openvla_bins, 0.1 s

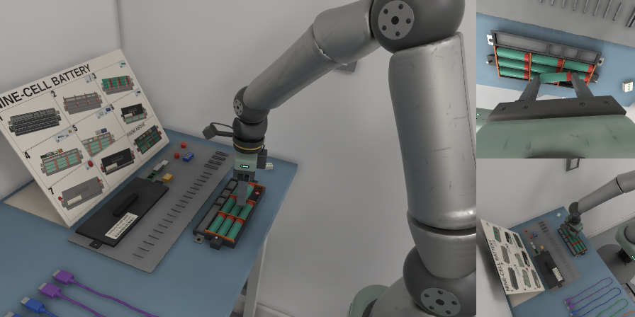R 11 76 855, -8 84 54, 10 -53 84, 64. Camera 1379, 8 -84 -54

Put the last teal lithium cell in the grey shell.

135 124 134 129 139 135 127
